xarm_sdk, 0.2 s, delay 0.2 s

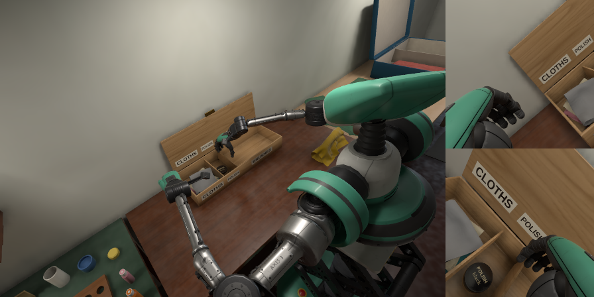R 625 94 927, 1 0 -100, 97 23 1, 68, tips 15 5 124, 21 88 125, 4 88 125, -12 89 122, -27 88 110. L 512 413 1027, 29 -5 -95, -94 16 -30, 49, tips 15 -14 124, 21 -79 125, 4 -79 125, -13 -79 121, -28 -82 109. Base. Camera -99 560 1692, 64 -40 -65, -63 -76 -15
right.set_servo_cartesian([624.9, 93.8, 926.9, 179.2, 0.0, 103.2])
right.set_gripper_position(601)
right.move_thumb(15.2, 5.3, 124.4)
right.move_index(21.3, 88.0, 125.3)
right.move_middle(4.4, 88.4, 125.3)
right.move_ring(-12.3, 88.6, 122.0)
right.move_little(-27.4, 88.3, 109.5)
left.set_servo_cartesian([511.8, 412.9, 1027.5, -162.6, -0.1, -99.8])
left.set_gripper_position(438)
left.move_thumb(14.8, -14.4, 124.3)
left.move_index(21.2, -78.8, 125.3)
left.move_middle(3.6, -79.0, 125.4)
left.move_ring(-12.6, -79.5, 121.3)
left.move_little(-27.7, -81.6, 109.3)
base.move(0.0, 0.0, 0.0)

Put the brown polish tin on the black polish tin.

right.set_servo_cartesian([621.2, 18.8, 939.2, 179.2, -0.3, 98.6])
right.set_gripper_position(621)
right.move_thumb(15.2, 4.9, 124.4)
right.move_index(21.3, 89.2, 125.3)
right.move_middle(4.4, 89.0, 125.3)
right.move_ring(-12.3, 89.8, 122.0)
right.move_little(-27.4, 91.3, 108.5)
left.set_servo_cartesian([511.9, 412.7, 1027.9, -162.6, -0.1, -99.8])
left.move_thumb(14.9, -14.2, 124.3)
left.move_index(21.2, -78.5, 125.3)
left.move_middle(3.7, -79.1, 125.3)
left.move_ring(-12.6, -79.4, 121.4)
left.move_little(-27.7, -81.8, 109.3)
base.move(0.0, -0.1, 0.0)
